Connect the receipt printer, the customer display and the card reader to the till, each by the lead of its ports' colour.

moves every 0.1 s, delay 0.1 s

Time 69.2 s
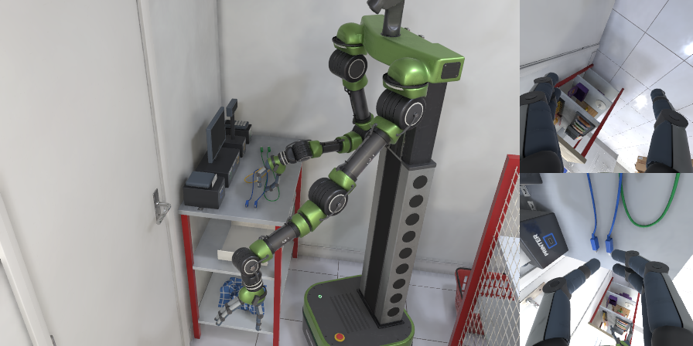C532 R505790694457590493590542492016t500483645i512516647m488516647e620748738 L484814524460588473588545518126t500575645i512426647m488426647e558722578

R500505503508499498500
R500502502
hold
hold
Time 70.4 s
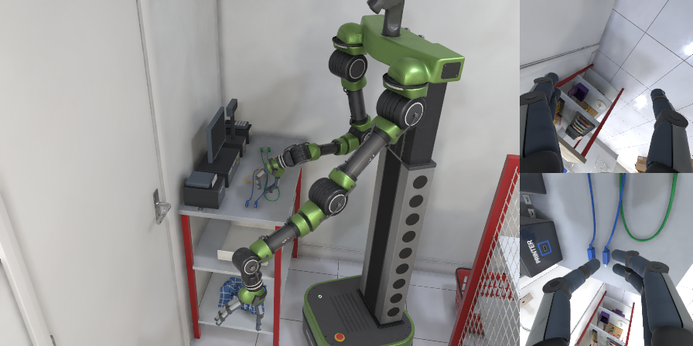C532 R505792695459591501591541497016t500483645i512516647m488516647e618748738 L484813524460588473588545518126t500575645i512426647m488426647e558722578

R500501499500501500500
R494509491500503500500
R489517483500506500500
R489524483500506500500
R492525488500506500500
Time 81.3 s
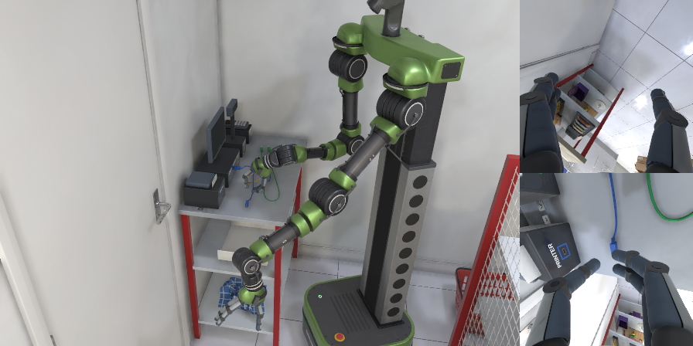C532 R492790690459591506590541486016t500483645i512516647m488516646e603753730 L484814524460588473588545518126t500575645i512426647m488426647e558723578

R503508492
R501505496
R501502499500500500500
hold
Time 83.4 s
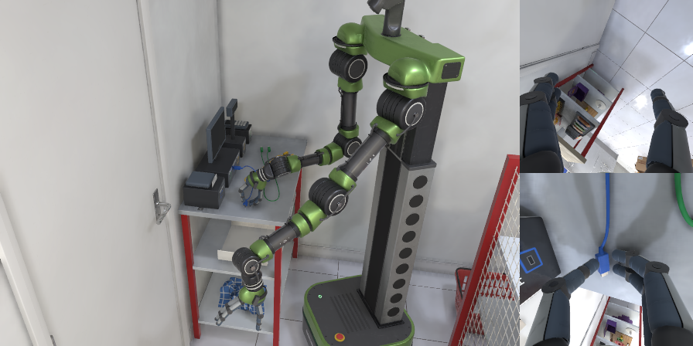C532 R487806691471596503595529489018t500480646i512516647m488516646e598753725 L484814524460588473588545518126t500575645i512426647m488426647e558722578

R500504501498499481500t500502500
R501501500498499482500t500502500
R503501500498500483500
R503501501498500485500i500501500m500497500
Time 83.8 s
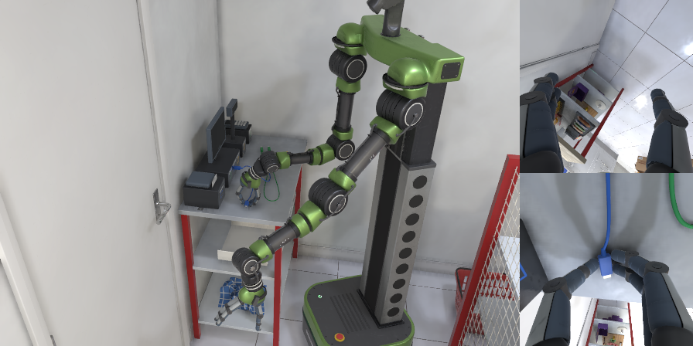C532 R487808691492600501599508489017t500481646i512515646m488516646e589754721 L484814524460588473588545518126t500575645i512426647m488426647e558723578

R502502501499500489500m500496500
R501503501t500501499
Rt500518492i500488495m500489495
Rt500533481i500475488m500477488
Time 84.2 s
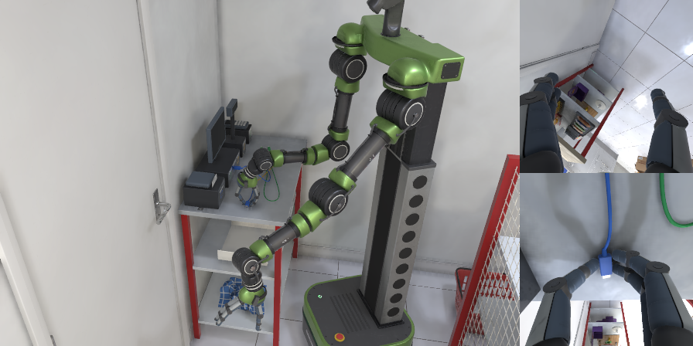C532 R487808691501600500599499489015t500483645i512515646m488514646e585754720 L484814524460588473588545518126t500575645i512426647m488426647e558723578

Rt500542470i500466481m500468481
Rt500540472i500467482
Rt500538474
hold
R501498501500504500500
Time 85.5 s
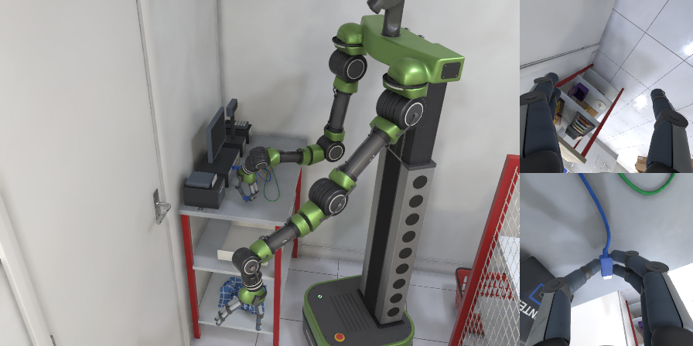C532 R486800691501600499577499436011t500486643i512514645m488514646e576752715 L484814524460588473588545518126t500575645i512426647m488426647e558723578

R488487504501538500500
R486489504501537500500
R485492504501537500500
R484495504500537500500t500537475m500468481
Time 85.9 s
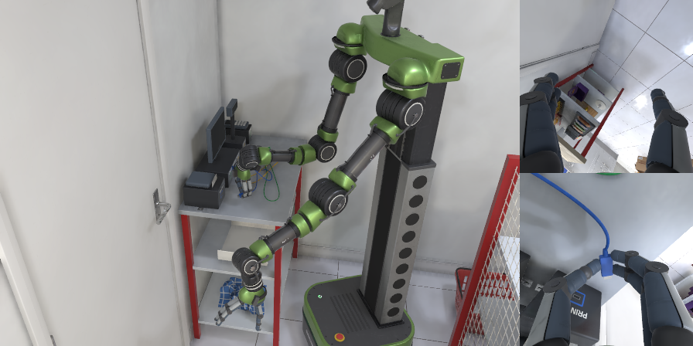C532 R481796692501600499542499409011t500486643i512514645m488514646e566750711 L484814524460588473588545518126t500575645i512426647m488426647e558723578

R484499505500538500500
R485502505500535502500
R486506504499531504500
R489508503499523503500
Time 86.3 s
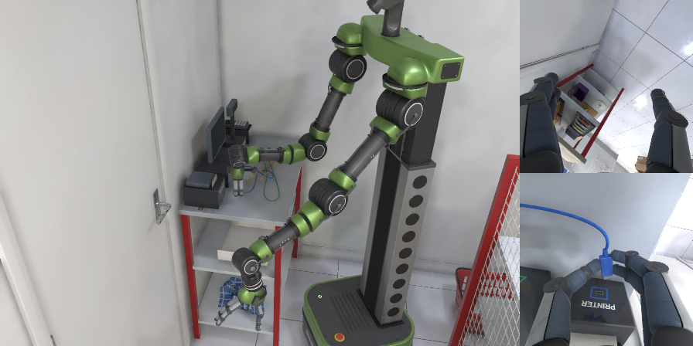C532 R475796693499600499500499400011t500486643i512514645m488514645e556746708 L483814524460588473588545518126t500575645i512426647m488426647e558723578

R492507502500516500500
R494505502501509497500
R493502502
R492500503
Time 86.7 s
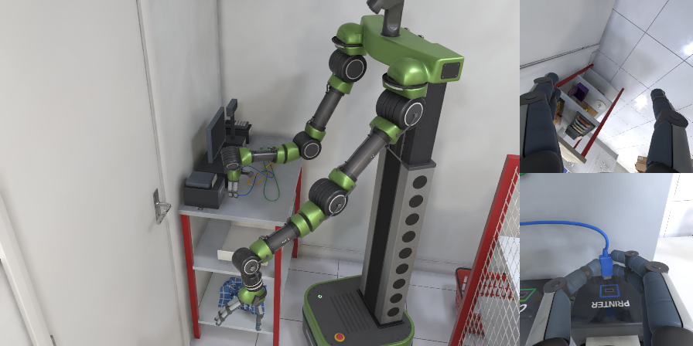C532 R472799694499600500482500402011t500486643i512514645m488514645e550743707 L484814524460588473588545518126t500575645i512426647m488426647e558723578

R493499502
R496499502
hold
hold
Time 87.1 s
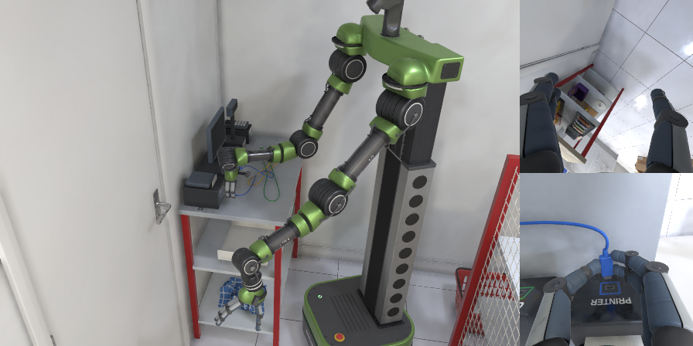C532 R470799694500600500481500402011t500486643i512514645m488514645e548742706 L483814524460588473588545518126t500575645i512426647m488426647e558723578

Rt500537476i500467481m500467480
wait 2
R499500501498500500500
R497500502495500500500
R495499503492500500500
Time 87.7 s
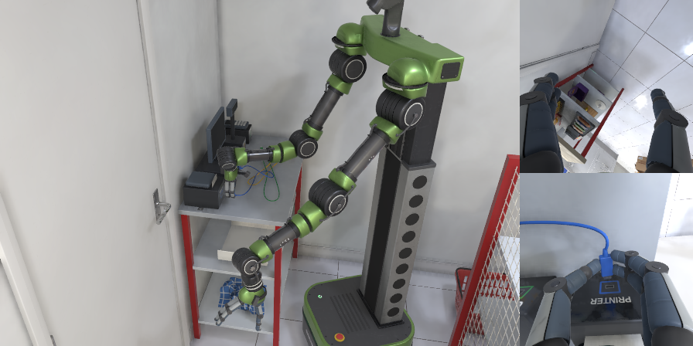C532 R469799694500600498482498402011t500486643i512514645m488513645e548742707 L484814524460588473588545518126t500575645i512426647m488426647e558723578

R494499503490499500500
R494499503490499500500
R494499503490499500500
R494499502491499500500
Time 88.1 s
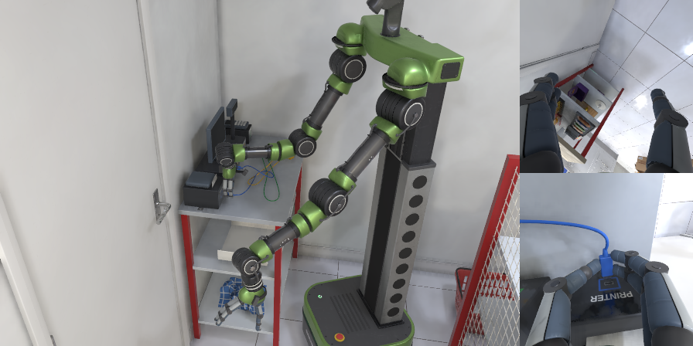C532 R467799695500599487482487402011t500486643i512514645m488513645e547742709 L484814524460588473588545518126t500575645i512426647m488426647e558723578

R494499502494500500500
R494500502
R494500502
R494500503
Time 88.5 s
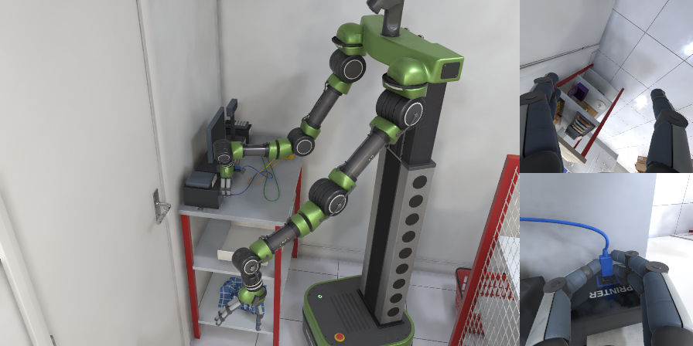C532 R465799695501598482483482403011t500486643i512514645m488513645e546741710 L484814524460588473588545518126t500575645i512426647m488426647e558723578

R493499503
R491499503t500537477i500466480
R489499503
R488499504
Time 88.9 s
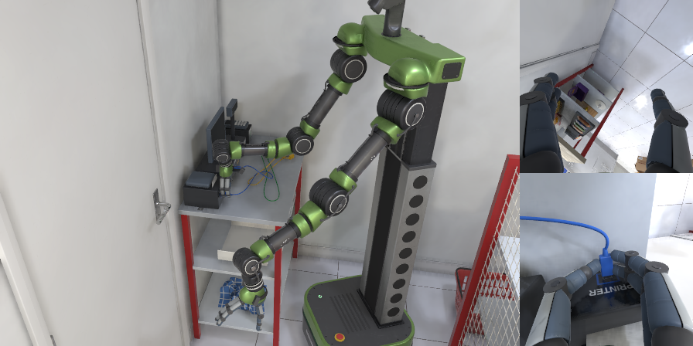C532 R464799695501598482483482403011t500486644i512514645m488513645e544740710 L484813524460588473588545518126t500575645i512426647m488426647e558723578

R487499504t500539473i500468483m500469483
R485499504
R483499504
R499501502500500500500
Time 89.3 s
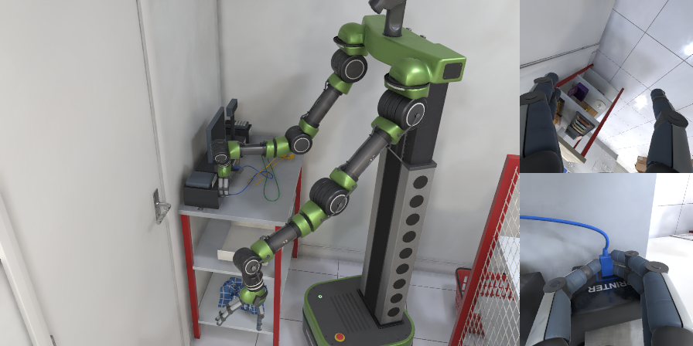C532 R463799696501598482484482403011t500486644i512514646m488514645e542739710 L484813524460588473587545518126t500575645i512426647m488426647e558722578

R500500501500501500500
R499500501
hold
hold
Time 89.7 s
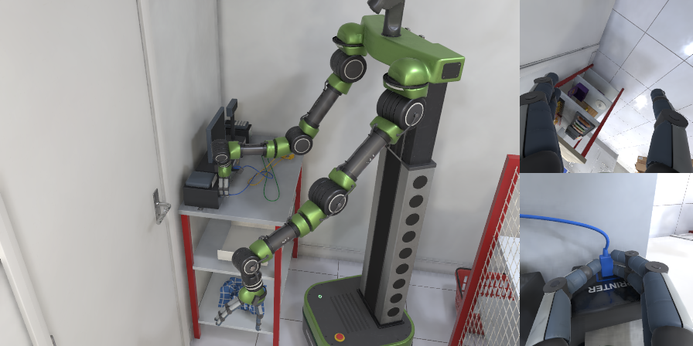C532 R463799696501598482483482403011t500486644i512514646m488514645e543740710 L483814524460588473588545518126t500575645i512426647m488426647e558722578

hold
R499499502500501500500t500537474i500469483m500470483
R501499501t500520491i500484494m500485494
R503498501t500499500i500500501m500500501
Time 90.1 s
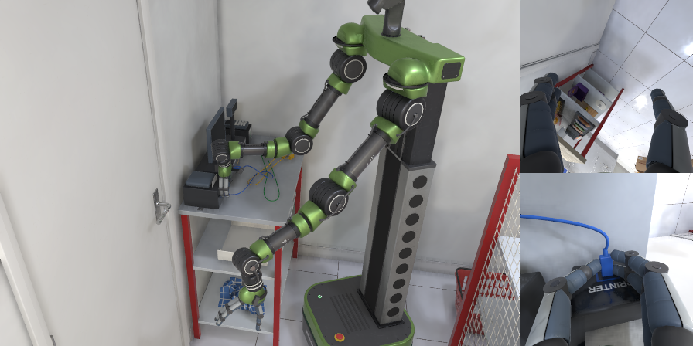C532 R463799696500598482483482403011t500486644i512514646m488514646e544740710 L484814524460588473588545518126t500575645i512426647m488426647e558723578

R504498500t500498500i500501500m500501500
R505497500t500497500i500503500m500502500
R506493500m500502499
R506488500
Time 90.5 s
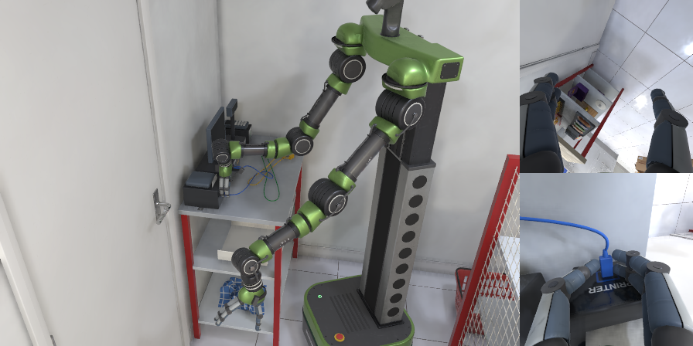C532 R464798695501598482483482403018t500482644i512517646m488517646e545741710 L483814524461588473588545518126t500575645i512426647m488426647e558723578

R505489500
Rt500499500i500502500m500503500
Rt500497501i500503500m500503501
Rm500503501
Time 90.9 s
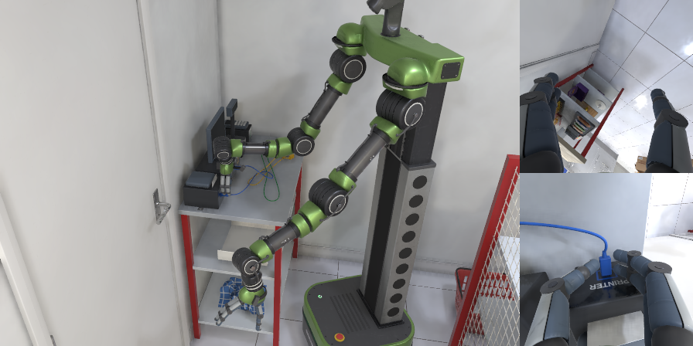C532 R465795695501598482483482403020t500481644i512519646m488519646e546741710 L484814524460588473588545518126t500575645i512426647m488426647e558723578

Rt500497501m500502501
R501499501
R501497501m500501500 L502496501e497494499
R501490501e498490500 L502490501e497488499
R501483501e498482500 L502482501e497480499
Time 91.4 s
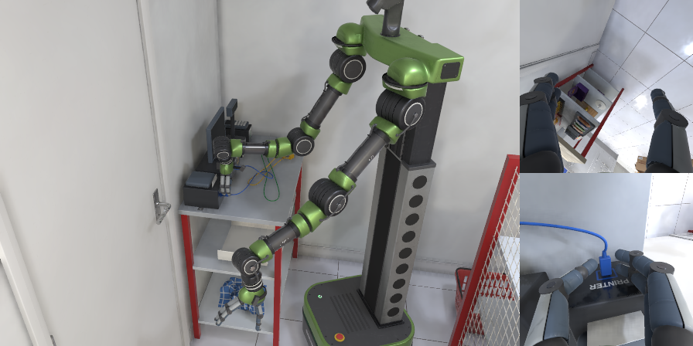C532 R465795695501598482483482403025t500479645i512521646m488520647e546741710 L484813524460588473588545518126t500575645i512426647m488426647e558722578

R501478501e498477500 L502477501e497475499
R501480501e498478500 L502479502e497476499
L502486502e497483498
hold
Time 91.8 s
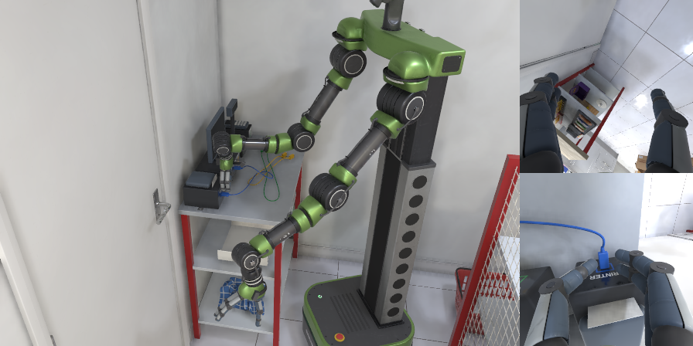C532 R465789695501598482483482403025t500479645i512521646m488521646e546734710 L484807524460588473588545518126t500575645i512426647m488426647e558716578

hold
hold
R508495516500502501500t500503500i500496500m500496500
R516492533500505503500t500504500m500495500
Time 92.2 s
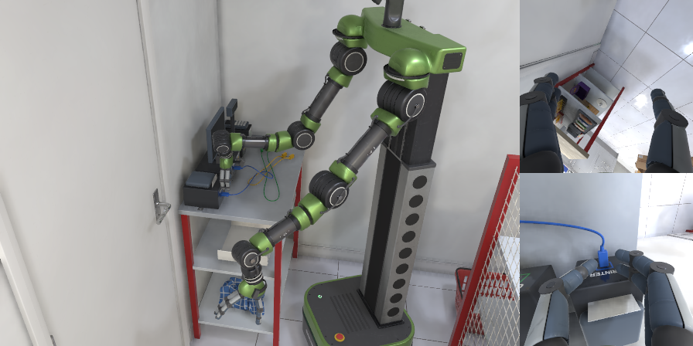C532 R465788695501598482483482403025t500479645i512521646m488521646e546734710 L483806524460588473588545518126t500575645i512426647m488426647e558715578

R525492551501510506500i500496500
R530493562501515509500t500503499i500497499m500497499
R533496567502520510500t500515494i500488496m500488496
R533497569502522510500t500505499i500496499m500496499
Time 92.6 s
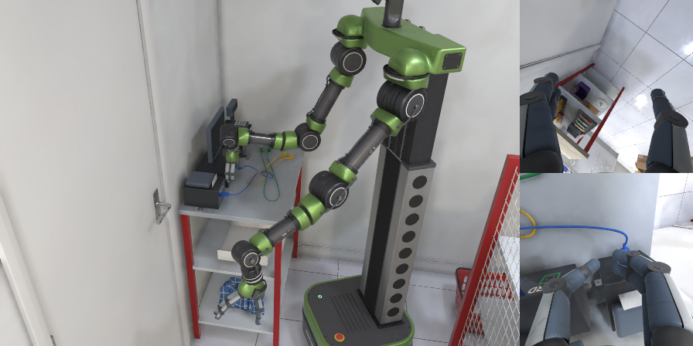C532 R472786712491598483472481406016t500483645i512516646m488516646e560741718 L484806524460588473588545518126t500575645i512426647m488426647e559716578

R533498569501523509500t500513494i500490496m500489496
R532499569501524507500t500493503i500505502m500505502
R533500569500525506500t500493503
R533500569500526505500
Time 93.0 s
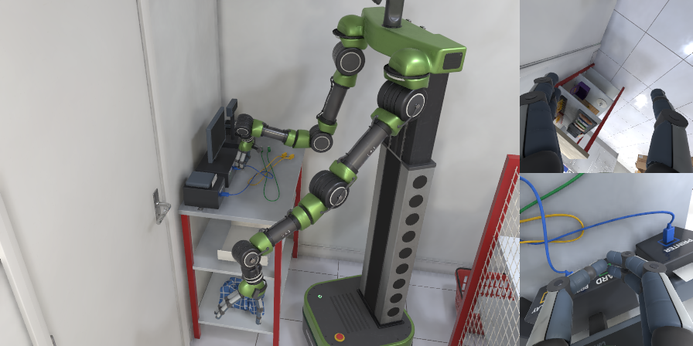C532 R483785736477597488450478417002t500491642i512510644m488509644e573744723 L484806524460588473588545518126t500575645i512426647m488426647e558715578

R533501570499526505500
R532501570498526505500i500501501
R532502569497526504500
R532502569496527504500
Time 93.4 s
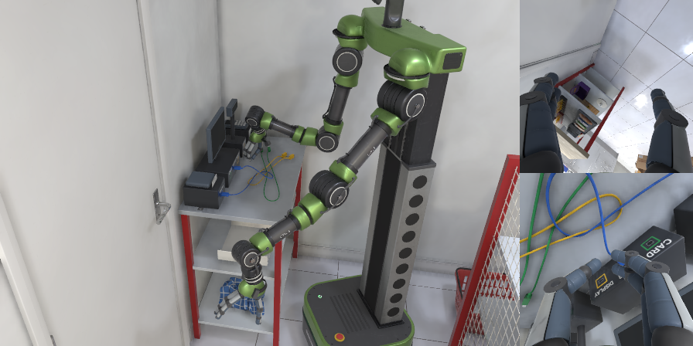C532 R493786759469595494428472436014t500484645i512515646m488515646e579745726 L484806524460588473588545518126t500575645i512426647m488426647e558715578

R532503569495527503500
R532503569494527503500
R532504569493526503500
R533504570493526504500
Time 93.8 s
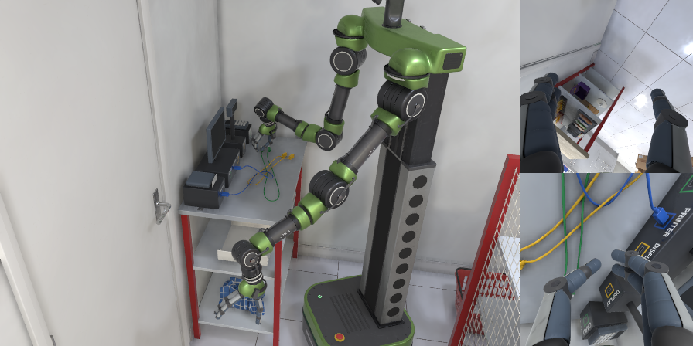C532 R503787783464593498414466463014t500484645i512515647m488515646e578745731 L484806524460588473588545518126t500575645i512426647m488426647e558715578

R533506569492526504500
R532507568491525504500
R528509560492519502500
R524509550495512501500
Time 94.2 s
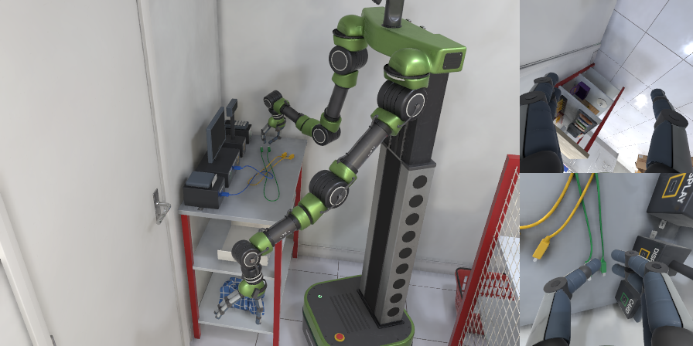C532 R514789806459591500409459494014t500484645i512515647m488515646e575743741 L484806524460588473588545518126t500575645i512426647m488426647e558715578

R517509535
R511508522
R506506511
hold
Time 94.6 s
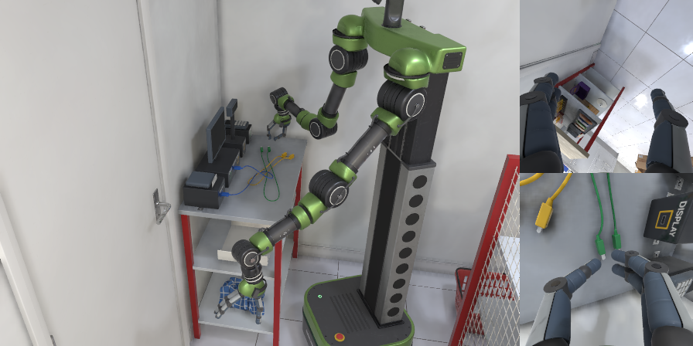C532 R519792818459591500409459502014t500484645i512515647m488515646e574741747 L484806524460588473588545518126t500575645i512426647m488426647e558715578

R502501501
hold
hold
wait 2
R501499499
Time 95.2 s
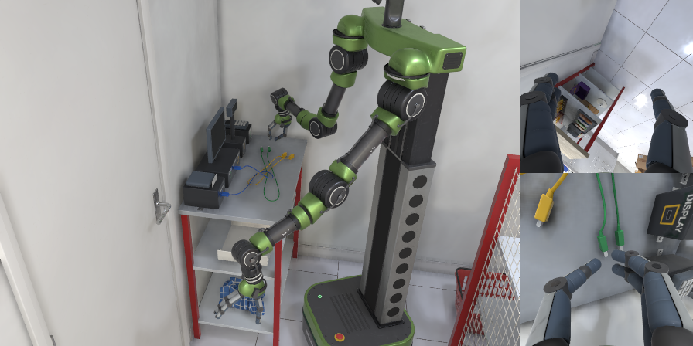C532 R519793819459591501409459501014t500484645i512515647m488515646e574741747 L484806524460588473588545518126t500575645i512426647m488426647e558715578

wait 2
R497516494500494497500
R494530489500490494500
R493535490500490495500
R496528494
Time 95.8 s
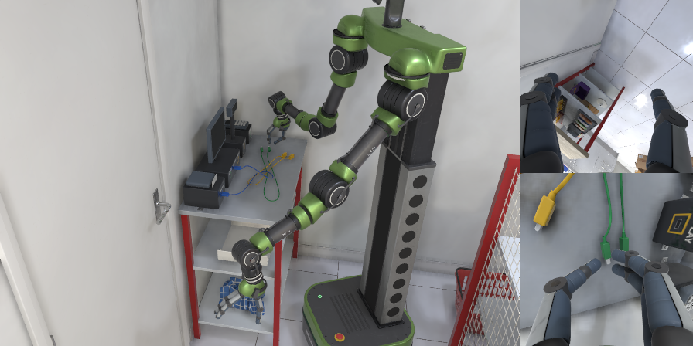C532 R518801816464593497407463494014t500484645i512515647m488515646e573741747 L484806524461588473588545518126t500575645i512426647m488426647e558715578

R499519498500498499500
R500513499 L502499500
R498507500500500501500
R496504499500500502500
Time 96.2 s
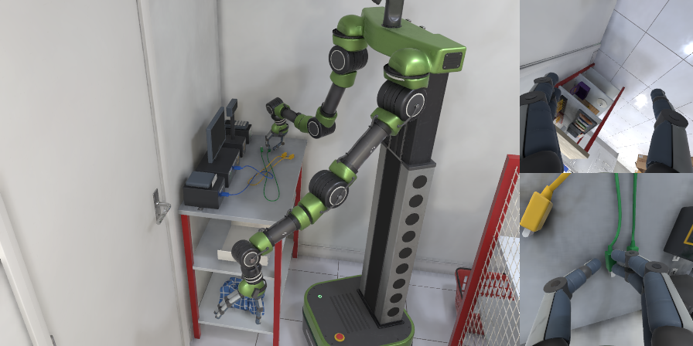C532 R517805816464593497407464492014t500484645i512515646m488515646e572741747 L484806524460588473588545518126t500575645i512426647m488426647e558715578

R494503499500500501500
R493504499500500498500m500501501
R492504499500500491500
R493503499501500486500
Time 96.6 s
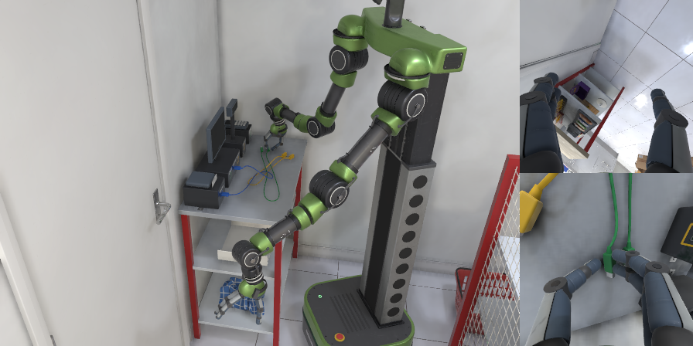C532 R514806815465594497407465492015t500484645i512516647m488516647e570740748 L484806524461588473588545518126t500575645i512426647m488426647e558715578

R495503499501500482500
R498503499501500481500
R499502500501500482500m500498500
R501501499502500484500t500503501m500494500
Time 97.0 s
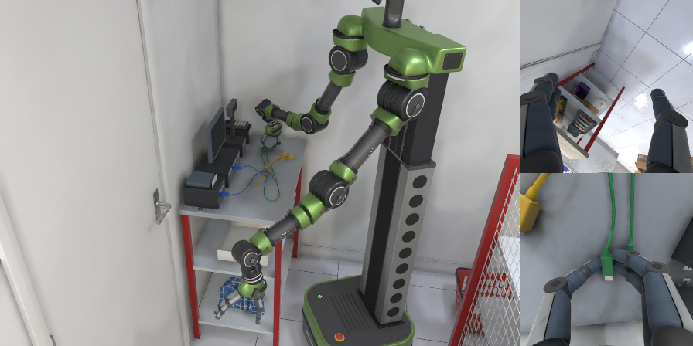C532 R513807815486599498401485491015t500484645i512516647m488516647e562736753 L484806524460588473588545518126t500575645i512426647m488426647e558715578

R501502499t500501501
R502503499t500514494i500486495m500487495
R501503499500500498500t500528482i500473487m500475486
Rt500536474i500467482m500468481
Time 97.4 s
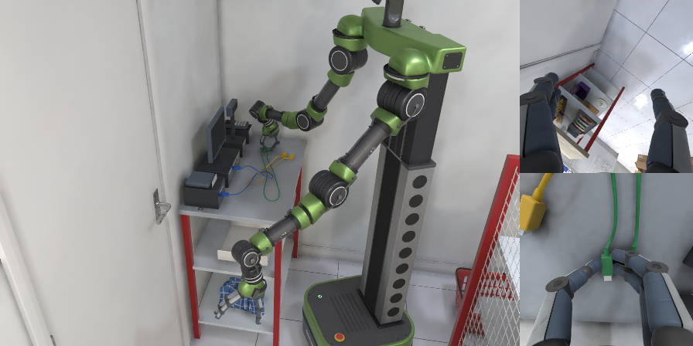C532 R513808815495600499401495491010t500487644i512515647m488514647e559734754 L484806524460588473588545518126t500575645i512426647m488426647e558715578

Rt500534476m500469482
R501501500t500534476i500466481m500467481
Rt500534476i500465480m500467480
hold
R500492496500498501500
R498477489500494500500
